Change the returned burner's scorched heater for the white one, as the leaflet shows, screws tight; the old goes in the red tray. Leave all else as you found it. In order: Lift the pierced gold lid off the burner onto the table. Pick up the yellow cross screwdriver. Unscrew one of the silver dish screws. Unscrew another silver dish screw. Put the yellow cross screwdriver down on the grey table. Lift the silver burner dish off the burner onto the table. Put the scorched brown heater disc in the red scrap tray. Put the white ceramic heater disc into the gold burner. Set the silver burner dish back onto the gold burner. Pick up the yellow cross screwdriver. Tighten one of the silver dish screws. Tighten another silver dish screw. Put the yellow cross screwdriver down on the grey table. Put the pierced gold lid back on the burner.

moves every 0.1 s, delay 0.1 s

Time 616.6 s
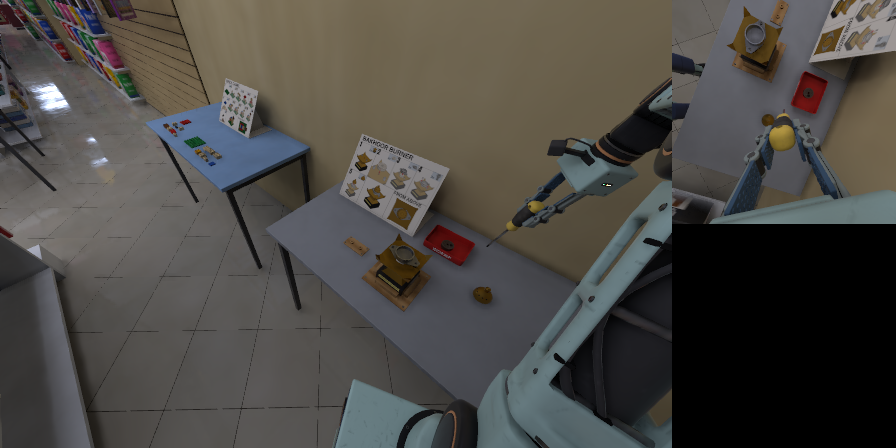C546 R622601357487597520520483597031e569519286

R557503499502524508500
R557505500501524508500
R554513499501524509500
R549524500501522509500
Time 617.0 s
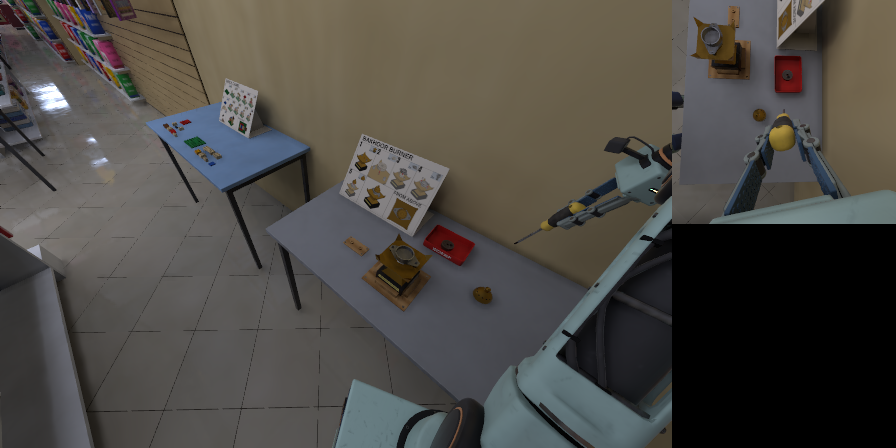C546 R646603357482595526554487583031e588534292

R539537500501519507500
R528546500501515506500
R520551500501512505500
R517554501501511504500
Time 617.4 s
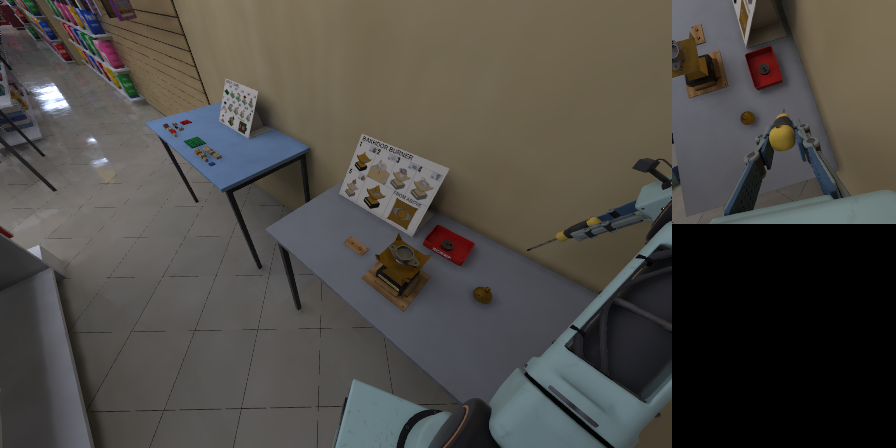C546 R662620357479592532575495566031e601550293

R515552501500510504500
R513549500500508504500
R509538500500505502500
R504528500500503501500
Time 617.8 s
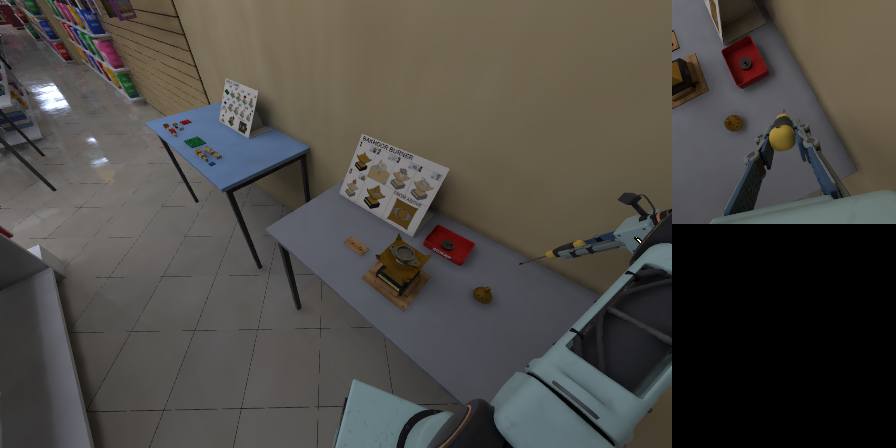C546 R668642357477591535583500555031e607563294

R502520500
R501518500500501500507
R500511500
R500505498
